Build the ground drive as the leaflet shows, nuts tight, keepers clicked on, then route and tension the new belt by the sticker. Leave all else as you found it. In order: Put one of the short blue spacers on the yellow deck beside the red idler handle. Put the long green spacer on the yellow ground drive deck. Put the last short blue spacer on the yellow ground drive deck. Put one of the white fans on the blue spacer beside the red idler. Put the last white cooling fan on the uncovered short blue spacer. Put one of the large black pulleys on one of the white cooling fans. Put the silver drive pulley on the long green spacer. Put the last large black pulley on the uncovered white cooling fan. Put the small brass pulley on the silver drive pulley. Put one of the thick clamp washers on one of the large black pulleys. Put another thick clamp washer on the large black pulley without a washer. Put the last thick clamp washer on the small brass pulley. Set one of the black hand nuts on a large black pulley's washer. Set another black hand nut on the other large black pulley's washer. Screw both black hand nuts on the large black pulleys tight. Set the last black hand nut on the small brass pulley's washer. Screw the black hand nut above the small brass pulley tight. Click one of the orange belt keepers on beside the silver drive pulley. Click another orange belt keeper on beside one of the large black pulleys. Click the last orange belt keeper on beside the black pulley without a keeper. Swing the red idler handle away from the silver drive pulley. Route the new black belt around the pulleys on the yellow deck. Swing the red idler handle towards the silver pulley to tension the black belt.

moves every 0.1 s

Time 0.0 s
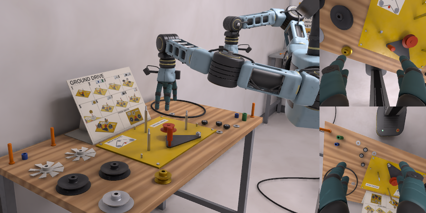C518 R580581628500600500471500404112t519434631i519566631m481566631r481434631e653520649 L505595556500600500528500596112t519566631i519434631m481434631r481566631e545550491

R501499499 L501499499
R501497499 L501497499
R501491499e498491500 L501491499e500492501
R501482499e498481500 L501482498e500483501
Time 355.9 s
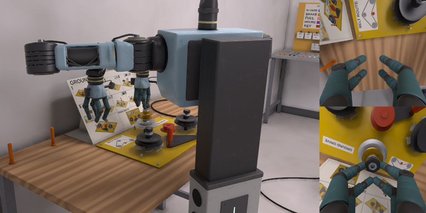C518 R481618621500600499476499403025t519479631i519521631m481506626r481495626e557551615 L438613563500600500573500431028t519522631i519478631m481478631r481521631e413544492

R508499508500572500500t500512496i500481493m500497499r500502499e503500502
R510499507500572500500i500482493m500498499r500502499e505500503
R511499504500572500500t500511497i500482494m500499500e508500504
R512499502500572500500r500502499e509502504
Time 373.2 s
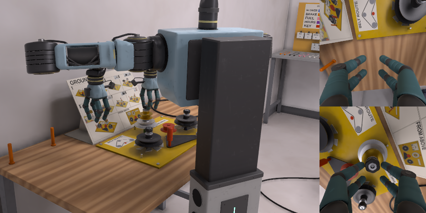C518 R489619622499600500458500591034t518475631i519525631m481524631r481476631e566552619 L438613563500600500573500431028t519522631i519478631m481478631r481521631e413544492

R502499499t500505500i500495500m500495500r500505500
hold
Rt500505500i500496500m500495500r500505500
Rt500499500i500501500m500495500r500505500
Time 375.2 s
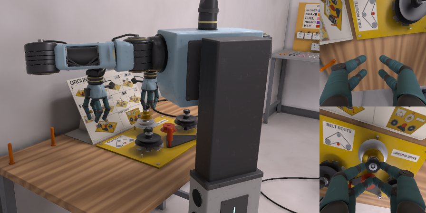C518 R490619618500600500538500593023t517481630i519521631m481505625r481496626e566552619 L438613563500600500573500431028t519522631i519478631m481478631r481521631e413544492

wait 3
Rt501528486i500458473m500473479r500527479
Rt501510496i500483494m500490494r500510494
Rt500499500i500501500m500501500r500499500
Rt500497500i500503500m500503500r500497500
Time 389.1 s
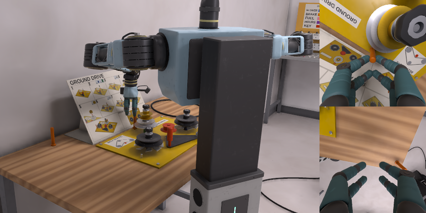C518 R608613661500600499542501591028t519478631i519522631m481522631r481479631e644544595 L467631630500600500494500400009t519512631i519487631m481493628r481506628e440554562

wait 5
L499499498
hold
hold
hold
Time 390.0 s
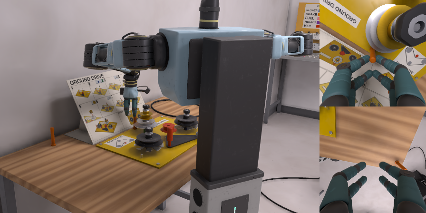C518 R608613661500600499542501591028t519478631i519522631m481522631r481479631e644544595 L467632630500600500494500400009t519512631i519487631m481493628r481506628e440554561

Lt500489496i500516493m500509496r500491496
L500501499t500481490i500528483m500521487r500479487
L500504499t500474484i500538472m500531477r500469477
L500507498m500530478r500470478
L499508498t500474484i500539471m500531477r500469476
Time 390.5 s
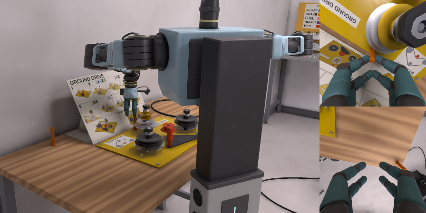C518 R608613661500600499542501591028t519478631i519522631m481522631r481479631e644544595 L467633630500600500494500400007t519511630i519488630m481495628r481505628e440555562

L499509498t500473484i500541469m500532475r500468474
L499510498t500471482i500542466m500534472r500466471
L499512498t500471481i500543464m500535470r500465469
L499512499499500501500t500470480i500543465
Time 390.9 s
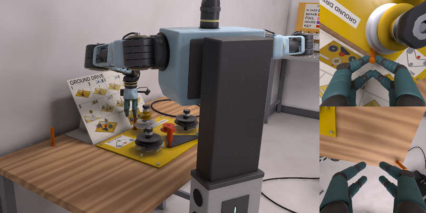C518 R609613661500600500542500591028t519478631i519522631m481522631r481479631e644544595 L468633630501600501494501400006t519511629i519488630m481495627r481505628e440555562

hold
L499507498t500468479i500544462m500537467r500463466
L499503498t500467478i500545460m500538465r500462464
L499500498t500467477i500546459m500538464r500462463
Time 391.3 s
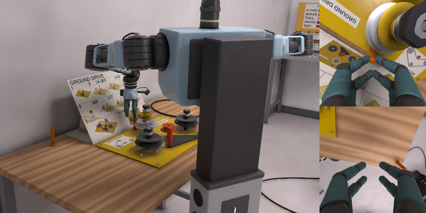C518 R608613661500600500542500591028t519478631i519522631m481522631r481479631e644544595 L467633630501600501494501400006t519511629i519488630m481495627r481505628e441555562

L499497498
hold
hold
hold
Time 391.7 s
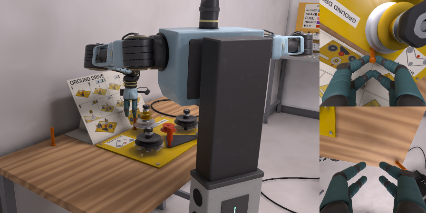C518 R608613661500600499542501591028t519478631i519522631m481522631r481479631e644544595 L467633630500600500494500400006t519511629i519488630m481496627r481505628e440555562

Lt500471481i500542466m500534471r500466470
L500497498t500475486i500536474m500528479r500471478
L500496498t500480491i500530483m500521487r500478486
L500495498t500486494i500522489m500514493r500486492
L500494498t500491497i500514494m500506497r500494497
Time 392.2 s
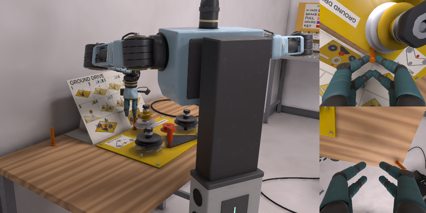C518 R608613661500600499542501591028t519478631i519522631m481522631r481479631e644544594 L467633630499600500494500400008t519511630i519487631m481495628r481505628e440555561

L500493499t500493498i500511496m500504499r500496499
L500493499500500500500t500494498i500509496m500502499r500498499
Lt500495498i500508497m500501500r500499500
L500496498t500495498i500506497m500499500r500500499
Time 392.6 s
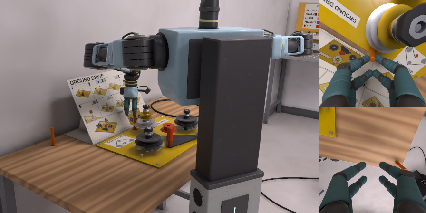C518 R608613661500600499542501591028t519478631i519522631m481522631r481479631e644544594 L467632630499600500494500400010t519513631i519487631m481493629r481507629e440554562

Lt500496498i500506498r500501500
Li500505498m500499500
Lt500496499m500499501r500501501
Li500505498
Lt500497499m500499501r500501501
Lt500498499i500502499
Lt500500499i500501500m500501499r500499499
Lt500502500i500498500m500498499r500502499
Lt500504500i500496500m500496500r500504500
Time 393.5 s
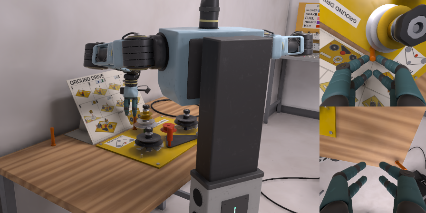C518 R608613661500600499542501591028t519478631i519522631m481522631r481479631e644544594 L467631630499600500494500400012t519514631i519485632m481492629r481508629e440554562

Lt500507500i500493500m500492501r500508501
Lt500505500i500495500m500492501r500508501
Lm500493501r500507501
Lm500495501r500505501
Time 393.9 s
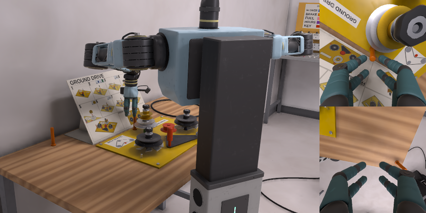C518 R608613661500600499542501591028t519478631i519522631m481522631r481479631e644544595 L467631630499600500494500400024t519520631i519480631m481483630r481517630e440554562

hold
hold
L499491498t500502500i500499500m500497501r500503501
L498482495m500497500r500503500
L494473483501497500500
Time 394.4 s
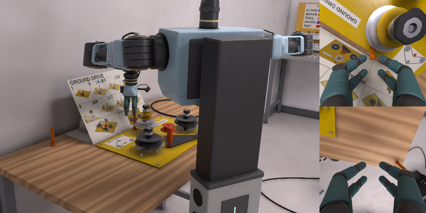C518 R608613661500600499542501591028t519478631i519522631m481522631r481479631e644544595 L467629630499600500494500400026t519521631i519479632m481479631r481521631e439553561

L488471467501493500500e470480477
L481477451500489500500
L477488441499487500500
L475495436499486499500
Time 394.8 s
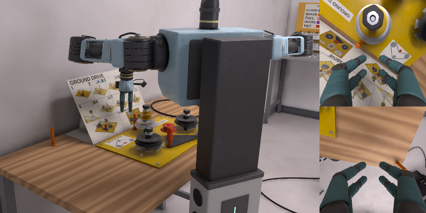C518 R608613661500600499542501591028t519478631i519522631m481522631r481479631e644544594 L462621616499600501505501400027t519522631i519479632m481478631r481522631e427547550

L475499434499485499500
L475500433499485499500
L475500433499485500500
L475501433499485500500
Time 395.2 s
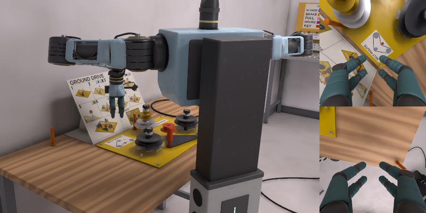C518 R608613661500600499542501591028t519478631i519522631m481522631r481479631e644544595 L453621595499600501522501402027t519522631i519479632m481478631r481522631e415545530

L474500433499485500500
L471500435499485499500
L466501439499484499500
L455501453499482500500
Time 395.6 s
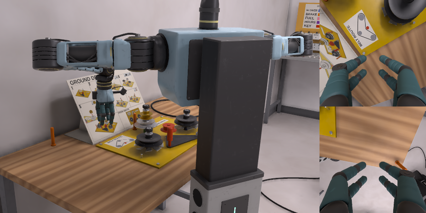C518 R608613661500600499542501591028t519478631i519522631m481522631r481479631e644544595 L443621573500600501539501408027t519522631i519479632m481478631r481522631e411545506

L445501468499481500500
L437500489499482500500
L434500505499484500500
L434500516499485500500
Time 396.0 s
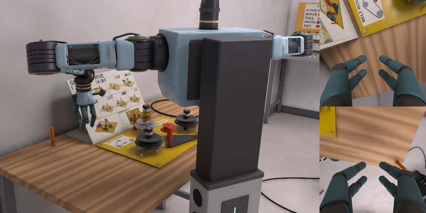C518 R608613661500600500542501591028t519478631i519522631m481522631r481479631e644544595 L423621567500600500557500418027t519522631i519479632m481478631r481522631e413545494

L434500521500485501500
L435500522500485501500e495497529
L435500523501485501500
L436501522501486501500
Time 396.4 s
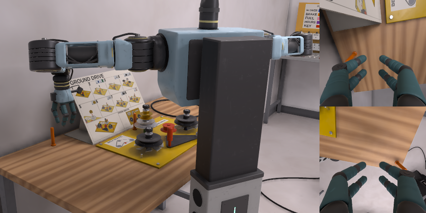C518 R608613661500600500542500591028t519478631i519522631m481522631r481479631e644544595 L401621575501600500571499430027t519522631i519479632m481478631r481522631e411544503

L441504520501487501500
L458510515500490502500
L475515509
L490513503
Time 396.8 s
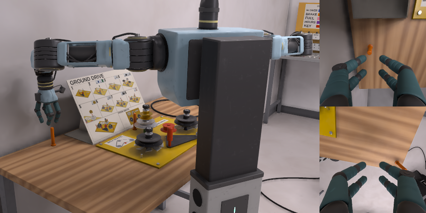C518 R608613661500600499542500591028t519478631i519522631m481522631r481479631e644544595 L385624581501600500579499439027t519522631i519479632m481478631r481522631e412546513

L496507500
L499502499
hold
hold
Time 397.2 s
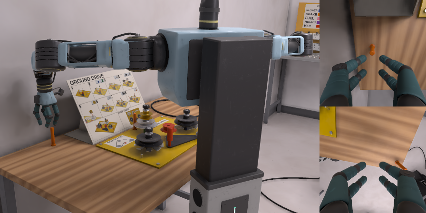C518 R608613661500600499542501591028t519478631i519522631m481522631r481479631e644544595 L384626582500600500579500439027t519522631i519479632m481478631r481522631e412546514

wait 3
L501500499
hold
L501500500
hold
L501499499
hold
L501500499
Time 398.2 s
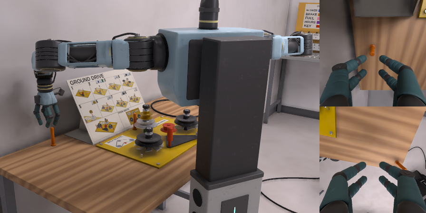C518 R608613661500600499542501591028t519478631i519522631m481522631r481479631e644544595 L384626582500600500579500439027t519522631i519479632m481478631r481522631e412546514

L500508500
L500516501501500499500
L500521501
L501522500
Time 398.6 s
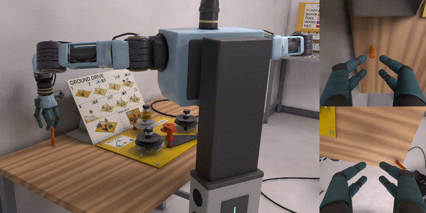C518 R608613661500600499542501591028t519478631i519522631m481522631r481479631e644544595 L384631582500600500580500439027t519522631i519479632m481478631r481522631e412548516

L501515499
hold
L501502499
Lt500494500i500506500m500506500r500495500
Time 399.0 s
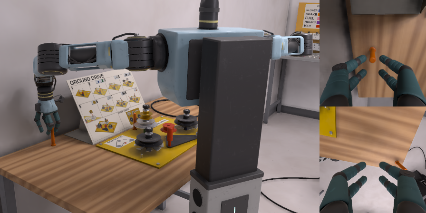C518 R608613661500600499542501591028t519478631i519522631m481522631r481479631e644544595 L384634582501600501580500439027t519522631i519479632m481478631r481522631e412550517

Lt500489500m500511500r500489500
Lt500494500i500506500
Lt500494500i500506500m500505500r500495500
Lt500498499i500503499
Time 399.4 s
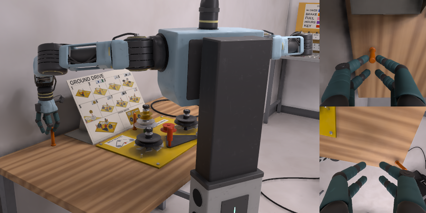C518 R608613661500600499542501591028t519478631i519522631m481522631r481479631e644544595 L384635582501600501579500439012t519514631i519485632m481488631r481513631e412550517

Lt500494498i500507497m500505498r500495498
Lt500492497i500512495m500510496r500490496
Lt500491497i500514494m500512495r500488495
Lr500492496
